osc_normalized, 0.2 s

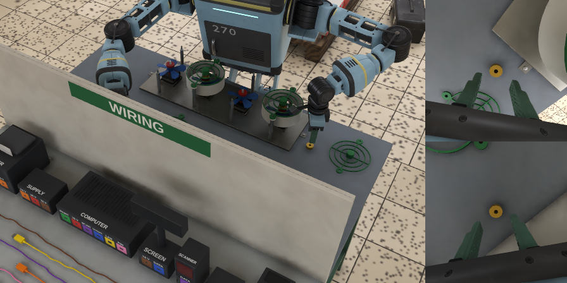R 640 -248 71, 0 0 -100, 69 72 0, 48. L 375 371 71, 0 0 -100, -96 -27 0, 48. Base. Camera 1756 451 1445, -65 -21 -73, -32 95 1

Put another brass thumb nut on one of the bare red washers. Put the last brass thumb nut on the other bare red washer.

[-0.006, 0.002, -0.075, 0.000, 0.000, -0.041, 0.13, -0.001, 0.001, -0.075, -0.013, 0.006, 0.014, 0.13, 0.000, 0.000, 0.000]
